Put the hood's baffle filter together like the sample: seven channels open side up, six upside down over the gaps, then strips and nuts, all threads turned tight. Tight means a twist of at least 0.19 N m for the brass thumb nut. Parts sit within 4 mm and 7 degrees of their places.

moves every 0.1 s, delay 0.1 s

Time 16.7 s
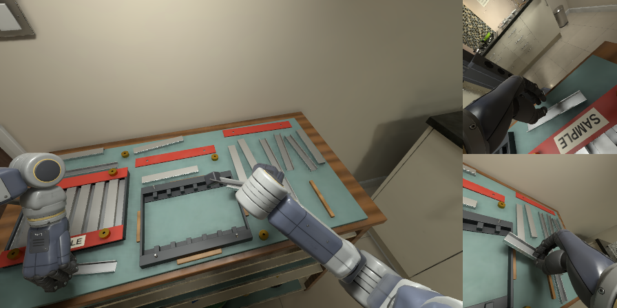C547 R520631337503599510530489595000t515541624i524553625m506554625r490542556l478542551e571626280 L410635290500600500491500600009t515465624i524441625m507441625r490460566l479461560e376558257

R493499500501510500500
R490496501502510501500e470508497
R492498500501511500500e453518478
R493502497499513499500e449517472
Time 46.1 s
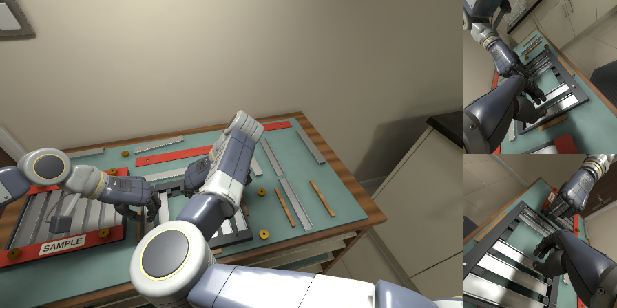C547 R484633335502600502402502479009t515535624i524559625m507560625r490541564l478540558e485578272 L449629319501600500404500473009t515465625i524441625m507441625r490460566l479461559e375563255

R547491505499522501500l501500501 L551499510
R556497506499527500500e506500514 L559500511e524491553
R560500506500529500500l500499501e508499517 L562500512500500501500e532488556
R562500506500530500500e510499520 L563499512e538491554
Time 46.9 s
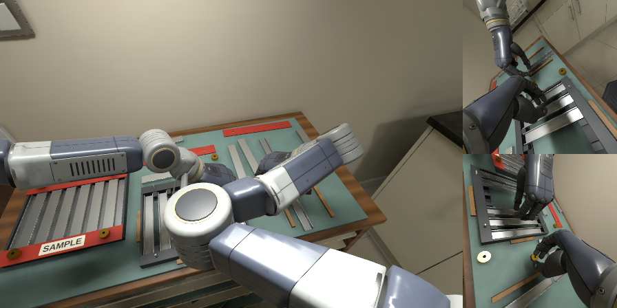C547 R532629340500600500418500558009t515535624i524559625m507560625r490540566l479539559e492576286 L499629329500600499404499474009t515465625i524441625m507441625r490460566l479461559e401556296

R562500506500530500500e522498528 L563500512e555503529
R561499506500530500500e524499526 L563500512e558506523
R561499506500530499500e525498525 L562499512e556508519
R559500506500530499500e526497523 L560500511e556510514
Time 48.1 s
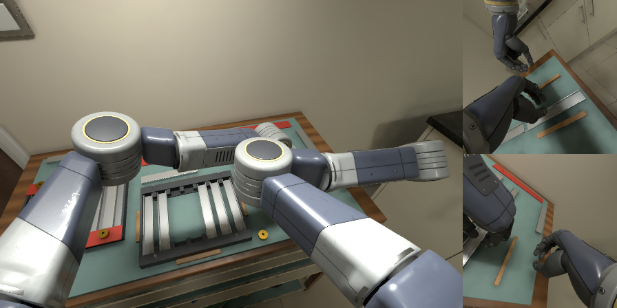C547 R583630345500600500493500600009t515535624i524559625m507560625r490540566l479539559e514574308 L551635339500600500403500474010t515465625i524441625m507441625r490460566l479461559e454564312

hold
hold
R498499499 L498499499
R497499499 L497499499
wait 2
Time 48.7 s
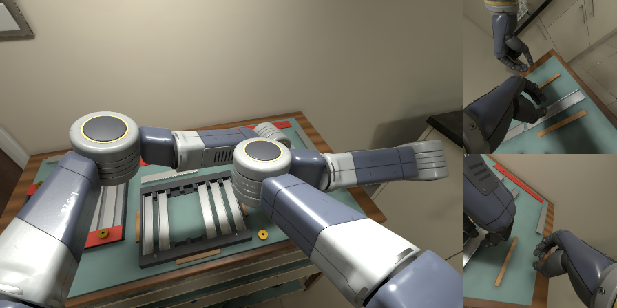C547 R582630345500600500493500600009t515535624i524559625m507560625r490540566l479539559e513574308 L551635339500600500403500474010t515465625i524441625m507441625r490460566l479461559e453564312

hold
L500505498
L501510498
L501513499
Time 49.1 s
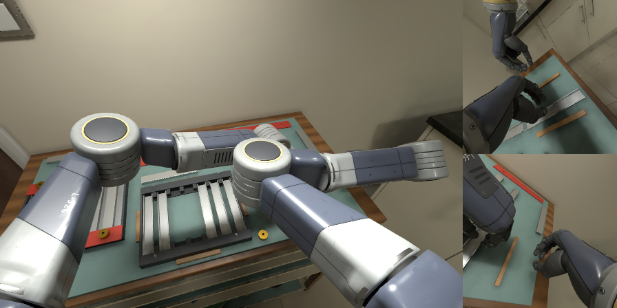C547 R582630345500600500493500600009t515535624i524559625m507560625r490540566l479539559e513574308 L551637339500600500403500474010t515465625i524441625m507441625r490460566l479461559e453565312

L500514499
L499511499
L499509499
L499505499
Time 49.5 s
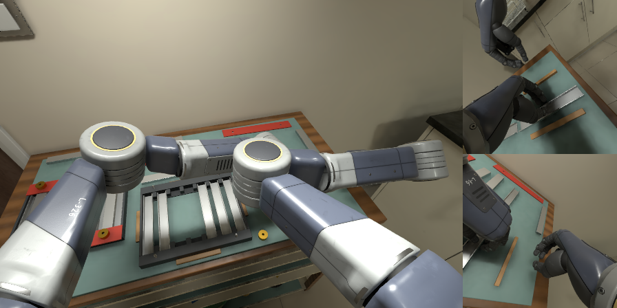C547 R582630345500600500493500600009t515535624i524559625m507560625r490540566l479539559e513574308 L551642339500600500403500475010t515465625i524441625m507441625r490460566l479461559e454569312

L499503499
L499502499
hold
L499502499500501500500
hold
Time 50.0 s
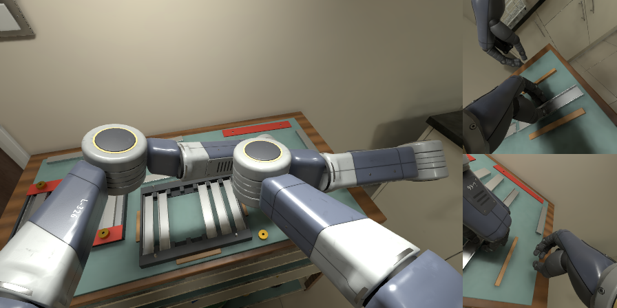C547 R582629345500600500493500600009t515535624i524559625m507560625r490540566l479539559e514574308 L551643340500600500403500474010t515465625i524441625m507441625r490460566l479461559e455570312

hold
Lt500495500i499504500m500504500
Li499505500
Lt500494500i500506500m500505500
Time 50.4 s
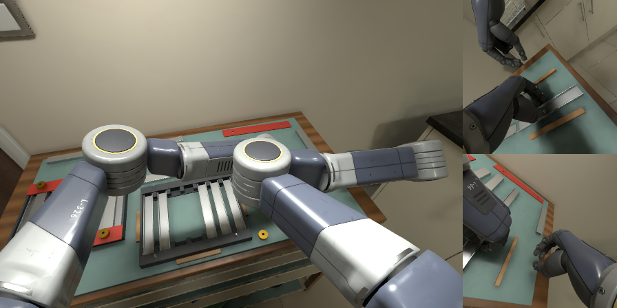C547 R582630345500600500493500600009t515535624i524559625m507560625r490540566l479539559e514574308 L551643340500600500403500475007t515464625i524443626m507443625r490460566l479461559e455570312

Lt500493499i500506499m500505500
Li500501499m500505500
L499502498t500495498i499502499m499501499
Lt500491497i499504499m499502498r500499498l500499498
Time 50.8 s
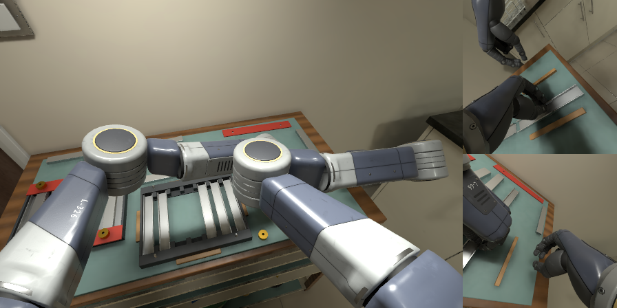C547 R582630345500600500493500600009t515535624i524559625m507560625r490540566l479539559e513574308 L551643340500600500403500475000t515461625i524446625m507447626r490460566l479461559e454570312

Lt501487495i499506498m499504497r500500497l501500497
Lt501488496r500500497l501499497
Li498506498m500505498r500500497l501499497
Lr500500497
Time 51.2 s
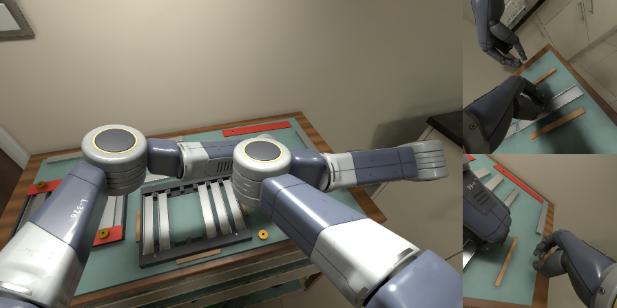C547 R582630345500600500493500600009t515535624i524559625m507560625r490540566l479539559e513574308 L551643339500600500403500475000t515459624i524447625m506446625r490460563l479460556e454570312

L499497499r500500497l500500498e499495500
L499490499
L497479498r500499497l500500498
L492472497
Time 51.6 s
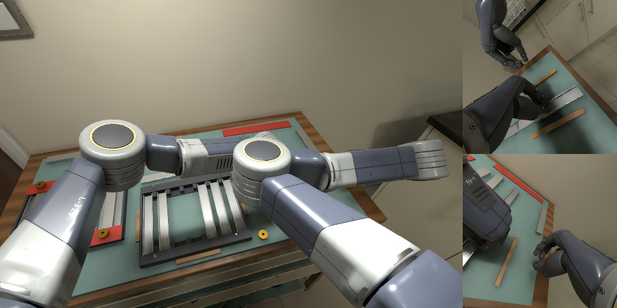C547 R582629345500600500493500600009t515535624i524559625m507560625r490540566l479539559e513574308 L551640339500600500403500475000t515459624i523447626m506447625r490460560l479460554e454568312

L482475496
Re500499500 L471481494r499499498l500499499e470485500
L458489492e461487498
L449496491e452492494
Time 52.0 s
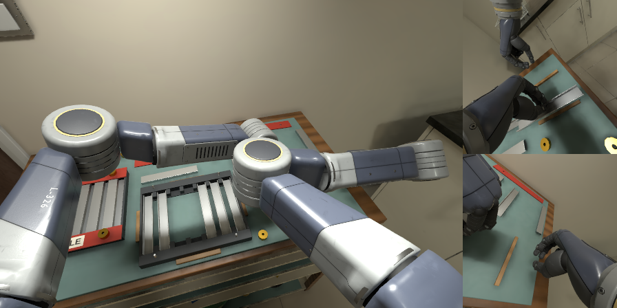C547 R582630345500600500493500600009t515535624i524559625m507560625r490540566l479539559e513574308 L542631338500600500403500475000t515459624i523447626m506447625r490458557l479459552e445561312

L444499490e449496490
L442499490m499505497r500498499l500499499e447497485
L442500489e449499481
L442500489e449501476
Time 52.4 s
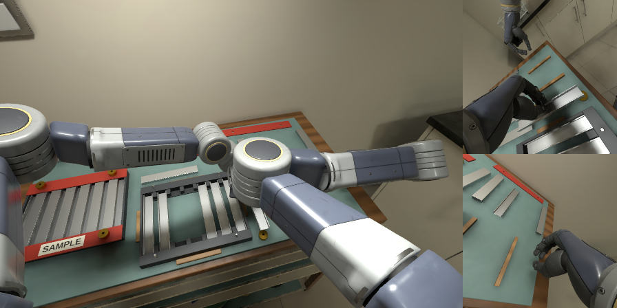C547 R582629345500600500493500600009t515535624i524559625m507560625r490540566l479539559e514574308 L517631334500600500403500475000t515459624i523447626m506447625r490457556l478458551e423558308

L442500490e451504472
L443499490e452506467
L444499490e456508464
L445500490e462508463
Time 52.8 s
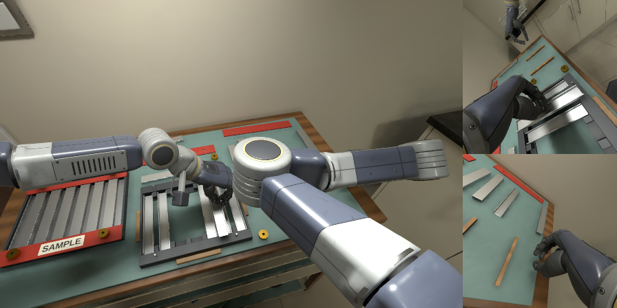C547 R582629345500600500493500600009t515535624i524559625m507560625r490540566l479539559e514574308 L492630330500600500403500475000t515459624i523447626m506447625r490457556l478458551e401558296

L451500491500501500500e469508464
L459501492e475508469
L471504494e486507479
L482508496
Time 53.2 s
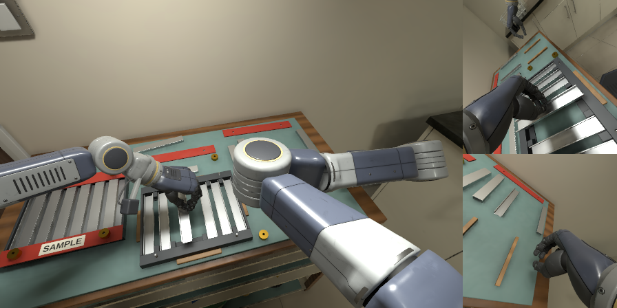C547 R583629345500600500493500600009t515535624i524559625m507560625r490540566l479539559e514574308 L471631328501600501403501476000t515459624i523447626m506447625r490457556l478458551e386562280

L492511498
L499511499
L501506500
hold
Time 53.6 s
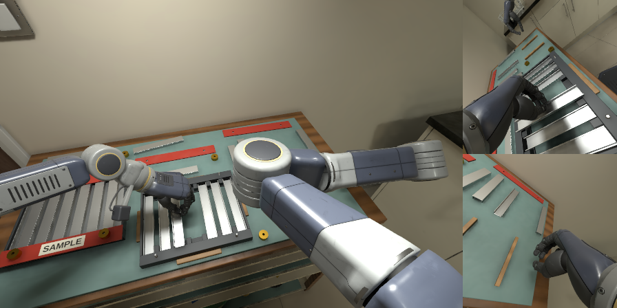C547 R582630345500600500493500600009t515535624i524559625m507560625r490540566l479539559e514574308 L468636327500600500403500476000t515459624i523447626m506447625r490457556l478458551e384565276

hold
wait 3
L502500499
hold
hold
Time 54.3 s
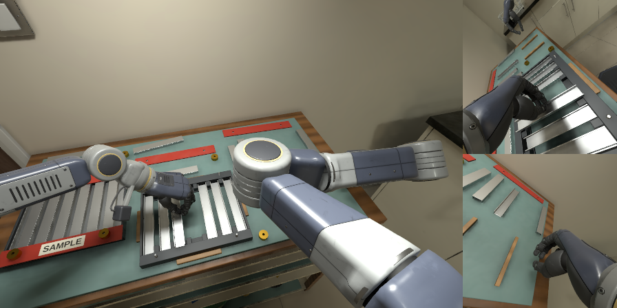C547 R582630345500600500493500600009t515535624i524559625m507560625r490540566l479539559e514574308 L468636327500600500403500476000t515459624i523447626m506447625r490457556l478458551e384565276

hold
L500501502498500500500
L499503504496499499500
L499503503
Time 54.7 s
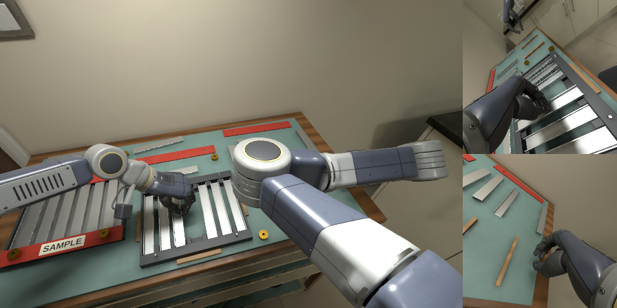C547 R582629345500600500493500600009t515535624i524559625m507560625r490540566l479539559e514574308 L468637328500600498403500476000t515459624i523447626m506447625r490457556l478458551e384566277

L500502501
L501502500t501489496i499507497m500504498
L500504499
L500506499
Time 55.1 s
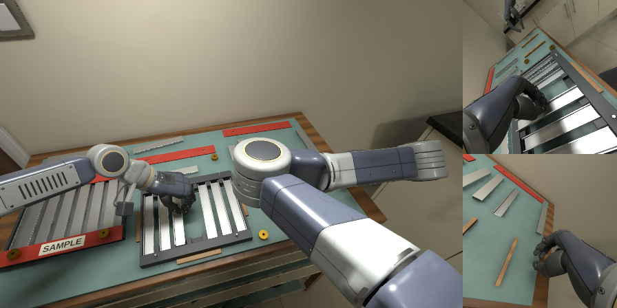C547 R582630345500600500493500600009t515535624i524559625m507560625r490540566l479539559e514574308 L468638329501600497403500475000t515460624i524448625m506446625r490457556l478458551e385568278

L500507499
L500510499e502502503
L500513499e502503503
Le502506502
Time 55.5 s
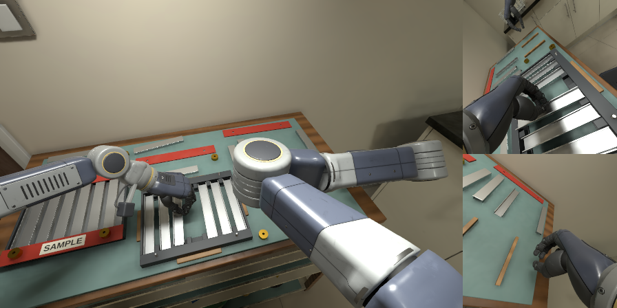C546 R582629346500600500493500600009t515535624i524559625m507560625r490540566l479539559e514574309 L468639330501600497403500475000t515459624i524447625m506446625r490457556l478458551e385568279

hold
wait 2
L500511498
L500508498
L500503499
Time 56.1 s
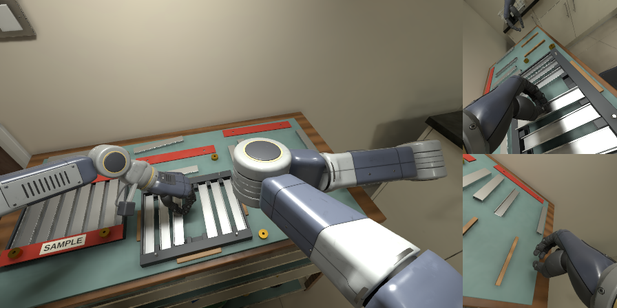C546 R582630346500600500493500600009t515535624i524559625m507560625r490540566l479539559e514574309 L468639330501600497403500475000t515459624i524447625m506446625r490457556l478458551e385567280

L500498499
L500495498
L500493498
hold
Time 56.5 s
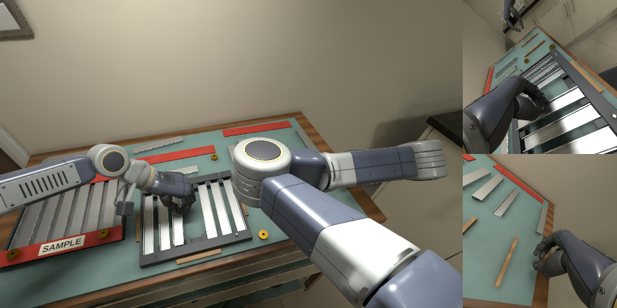C547 R582629345500600500493500600009t515535624i524559625m507560625r490540566l479539559e514574308 L468638328501600496403500475000t515460624i524448625m506446625r490457556l478458551e385567278

Lt502488496i498505498
L501499499
hold
hold
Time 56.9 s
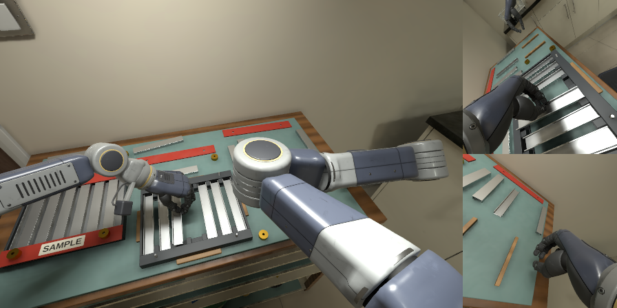C547 R582629345500600500493500600009t515535624i524559625m507560625r490540566l479539559e514574308 L468637328501600497403500475000t515459624i523447625m506446625r490457556l478458551e385567278

L501500499501499501500
L501501499501497502500
L501501499501496502500
L501501499501497502500
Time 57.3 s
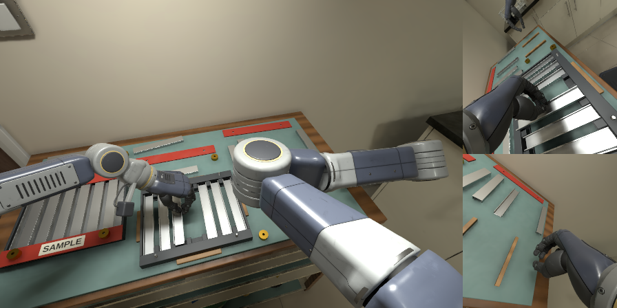C547 R582629345500600500493500600009t515535624i524559625m507560625r490540566l479539559e514574308 L468637329500600497404499473000t515459624i523447625m506446625r490457556l478458551e385565278

L501501499
L501501500
L500503500
L500504499
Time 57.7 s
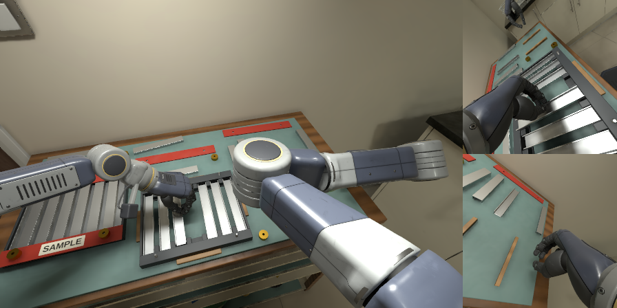C547 R582629345500600500493500600009t515535624i524559625m507560625r490540566l479539559e514574308 L468638329498600498405498470000t515459624i523447625m506446625r490457556l478458551e385564278

L501506499
L501507499
L500507499
L500506499
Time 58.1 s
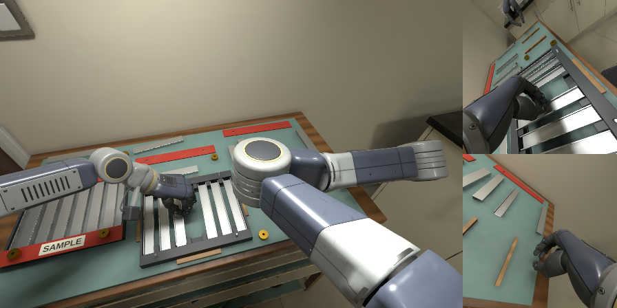C547 R582629345500600500493500600009t515535624i524559625m507560625r490540566l479539559e514574308 L468640329498600498405498470000t515459624i523447625m506446625r490457556l478458551e385566279

L501504499
L501501499e501498502
hold
hold
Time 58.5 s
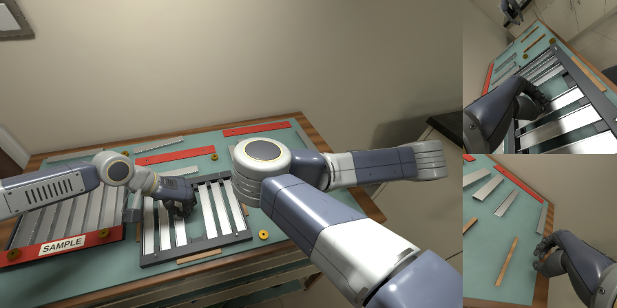C547 R582630345500600500493500600009t515535624i524559625m507560625r490540566l479539559e514574308 L468642329498600498404498470000t515459624i523447625m506446625r490457556l478458551e385567279

R500495499t500499500 L501499499500499500500
R500489499
R500480499
R501474499 L500500498
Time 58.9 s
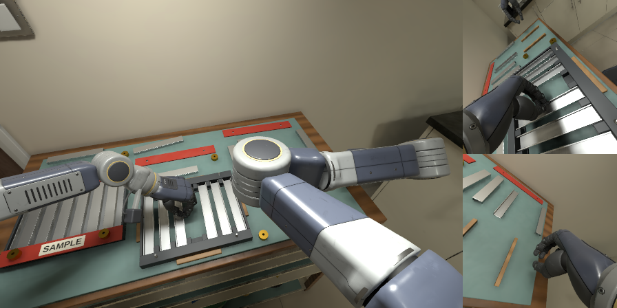C547 R582627345500600500493500600010t514535624i524559625m507560625r490540566l479539559e514573308 L468642329498600498405498470000t515459624i523447625m506446625r490457556l478458551e385566279

R501476499
R501483498e499491501
R500491499e500492501
hold
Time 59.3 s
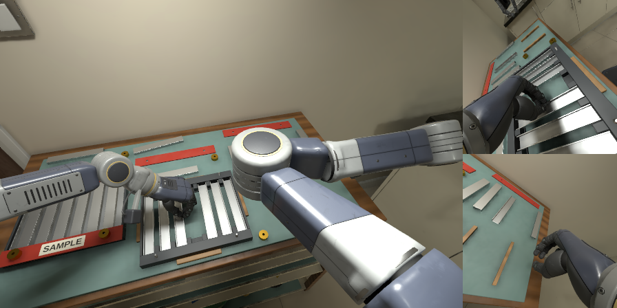C547 R582618345500600500493500600010t514534624i524559625m507560625r490540566l479539559e514569308 L468643329498600498405498470000t515459624i523447625m506446625r490457556l478458551e385566279

R501499499
R501499499
hold
Lt501488496i500505498
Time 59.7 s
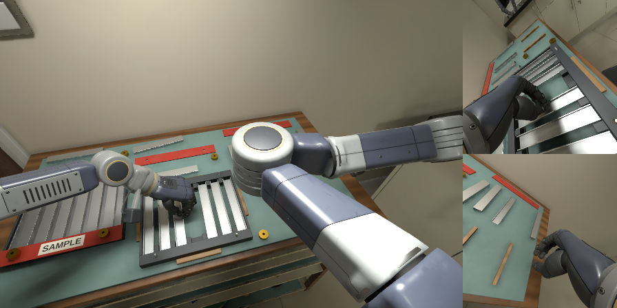C547 R582616345500600500493500600010t514534624i524559625m507560625r490540566l479539559e514567309 L468642329498600498405498470000t515459624i523447625m506446625r490457556l478458551e385566279

hold
hold
R501500499
R502501499
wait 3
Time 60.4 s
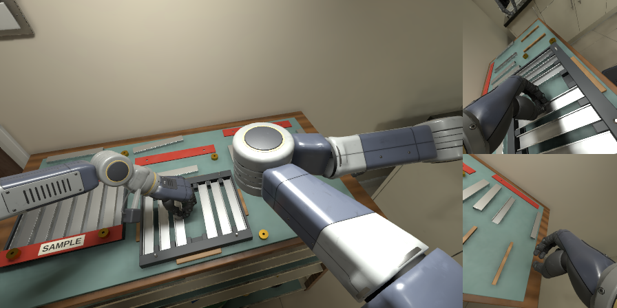C547 R583617345500600500493500600010t514534624i524559625m507560625r490540566l479539559e514567309 L468642329498600498405498470000t515459624i524447625m506446625r490457556l478458551e385566279

R500499499
R499499499500501501500
R498500499500502502500
R497501499500502503500
R495501500500503505500e501502500
R493501500499504507500e501504500
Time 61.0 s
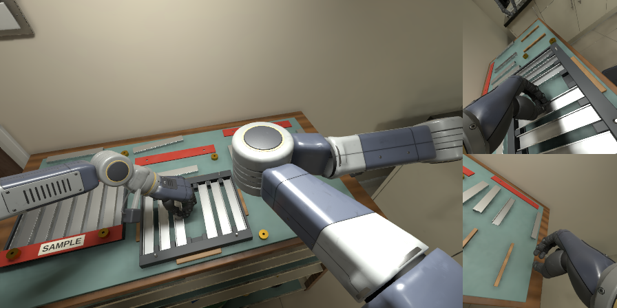C547 R582617345497600500495500600010t514534624i524559625m507560625r490540566l479539559e514567309 L468642329498600498405498470000t515459624i525447625m506446625r490457556l478458551e385566279

R493501501499505508500e500502500
R492500502500506508500e499502499
R492499504500507509500e499505499
R493497505500508510500e500505500
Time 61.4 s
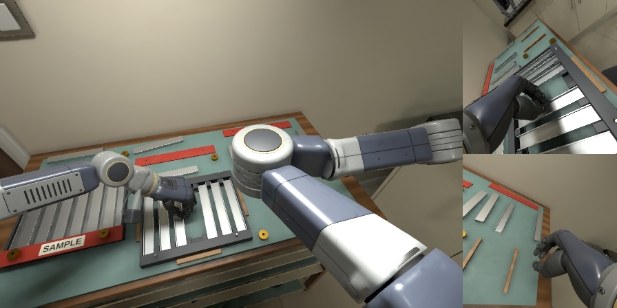C547 R578618346486599500503501600010t514534624i524559625m507560625r490540566l479539559e514568308 L468642329498600498405498470000t515459624i525447625m506446625r490457556l478458551e385566279

R495494508501509509500e502506500
R496491510501509509500e502509500
R496488513502509509500e502509500
R497486514502509510500e504511501
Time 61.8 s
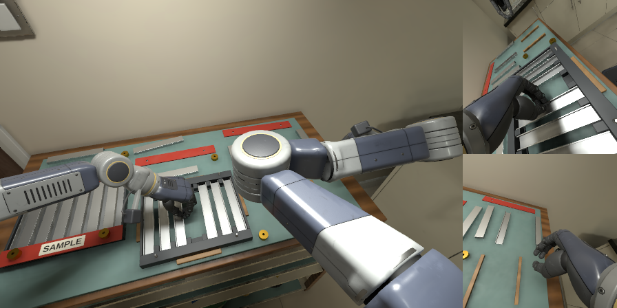C547 R575615350472596503515501599010t514534624i524559625m507560625r490540566l479539559e514571308 L468642329498600498405498470000t515459624i525447625m506446625r490457556l478458551e385566279

R496485515502509511500e504511501
R495485516502510511500e504511500
R493485516501510512500e505513500
R491484515501510513500e506513500
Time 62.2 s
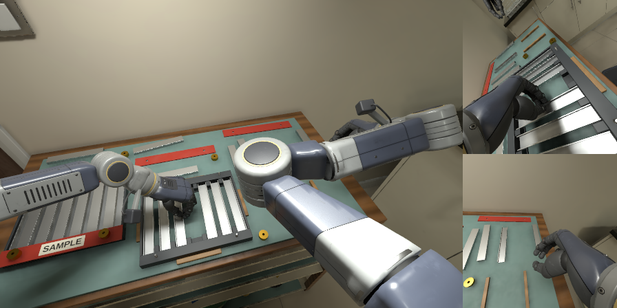C547 R572609357459590511529502596010t514534624i524559625m507560625r490540566l479539559e516576309 L468642329498600498405498470000t515459624i525447625m506446625r490457556l478458551e385566279

R489484515500509514500e504514499
R487484515499509515500e506514499
R485486514498509515500e505515498
R484487513496509516500e506516498
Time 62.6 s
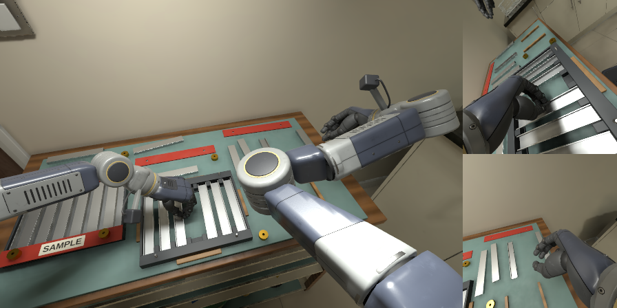C547 R566602365443580517541510591010t514534624i524559625m507560625r490540566l479539559e518582308 L468642329498600498405498470000t515459624i525447625m506446625r490457556l478458551e385566279

R482488512495509517500e507516498
R480490511494508517500e508516498
R478493510492508518500e508516497
R476495509490508518500e509516497
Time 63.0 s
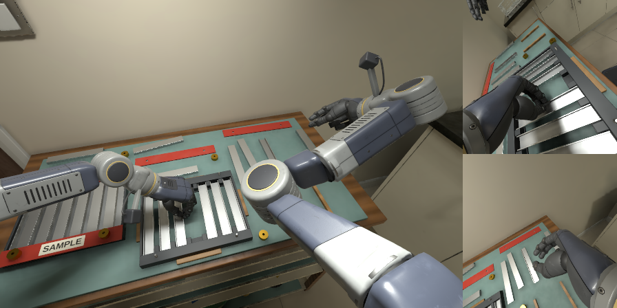C547 R558596371428566520548527583010t514534624i524559625m507560625r490540566l479539559e521589307 L468642329498600498405498470000t515459624i525447625m506446625r490457556l478458551e385566279

R474498508489507518500e511519496
R471502508490504518500e515525494
R468508508491500518500e519529491
R467514504491497518500e522531488
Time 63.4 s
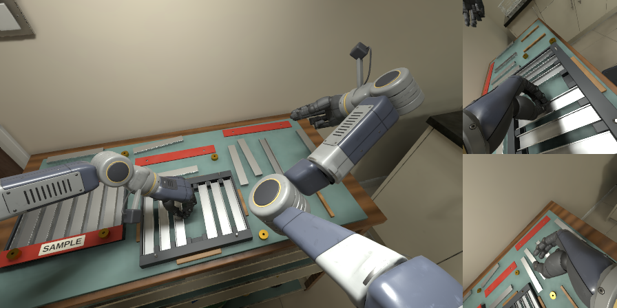C547 R545595375414548519545552573010t514534624i524559625m507560625r490540566l479539559e526598305 L468642329498600498405498470000t515459624i525447625m506446625r490457556l478458551e385566279

R466518498489496519500e522531486
R465523491486495520500e522530483
R465525486483494520500e523528482
R468515484484494517500e524522485 Lt502487495i498505498
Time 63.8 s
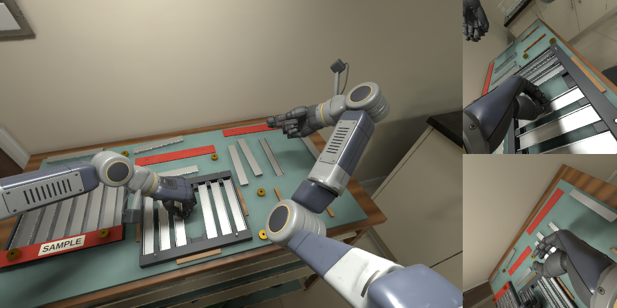C547 R529602375403524507523574564010t514534624i524559625m507560625r490540566l479539559e535611299 L468642329498600498405498470000t515459624i525447625m506446625r490457556l478458551e385566279

R478489490493495507500e523508498
R489464498504496496500e522493512
R494453501510496490500e523485518
R494456499511497488500e524483518
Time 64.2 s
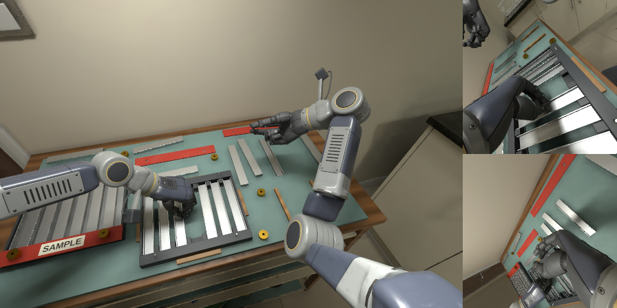C547 R518598371401514497510582556010t514534624i524559625m507560625r490540566l479539559e545615297 L468642329498600498405498470000t515459624i524447625m506446625r490457556l478458551e385566279

R494462496511497487500e525483516
R495468493510497486500e526483514
R495475492509497486500e526482513
R495482491507497485500e527482511
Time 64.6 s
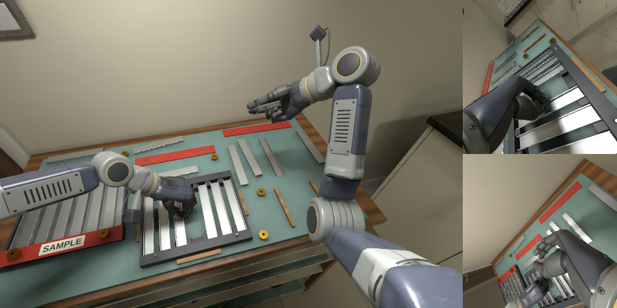C547 R516583370406534496523569569010t514534624i524559625m507560625r490540566l479539559e556608304 L468642329498600498405498470000t515459624i524447625m506446625r490457556l478458551e385566279

R496488490506498484500e527481509
R497494489505499484500e527480507
R497500488504499484500e526481505
R497504488503499484500e523480505
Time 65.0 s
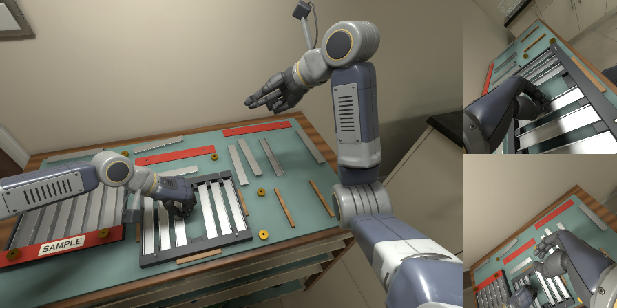C547 R514578366417556498536555575010t514534624i524559625m507560625r490540566l479539559e568600308 L468642329498600498405498470000t515459624i524447625m506446625r490457556l478458551e385566279

R496507489503499484500e520479504
R497511490502500484500e518478504
R500514490501500484500e517479503
R504516490501501484500e516480502
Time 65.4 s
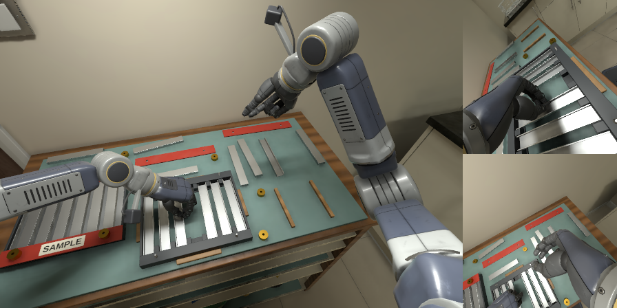C547 R513582362434575500547542577010t514534624i524559625m507560625r490540566l479539559e577591310 L468642329498600498405498470000t515459624i524447625m506446625r490457556l478458551e385566279

R507517491501501485500e515480501
R509518492500502486500e514481500
R512519492500502486500e514481499
R514519493500502486500e512481499
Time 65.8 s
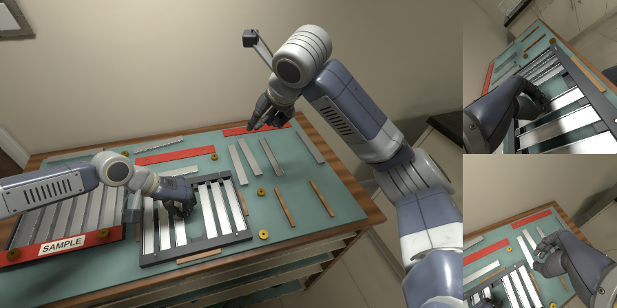C547 R516591358453588502557529577010t514534624i524559625m507560625r490540566l479539559e584582310 L468642329498600498405498470000t515459624i524447625m506446625r490457556l478458551e385566279

R516519493499502487500e512484498
R517518493499503488500e510484498
R518517493499503488500e509485498
R519516493499503489500e510485497
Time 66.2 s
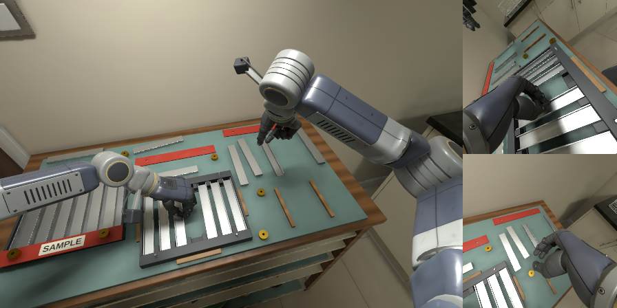C547 R524600355471596503565518574010t514534624i524559625m507560625r490540566l479539559e589575309 L468642329498600498405498470000t515459624i524447625m506446625r490457556l478458551e385566279

R519514493499503490500e509487497
R518512494499503491500e506487498
R517512494499502492500e507489497
R516510494499502493500e504489498
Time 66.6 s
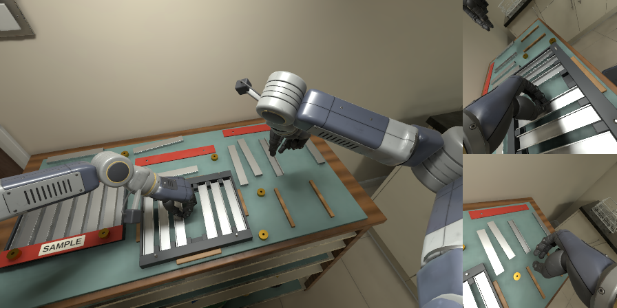C547 R533607353487599502570508571010t514534624i524559625m507560625r490540566l479539559e593569308 L468642329498600498405498470000t515459624i524447625m506446625r490457556l478458551e385566279

R514508495499502494500e504493498
R513506496499502495500e501495499
R511506496499502496500e501495499
R508504496499501496500e500495500
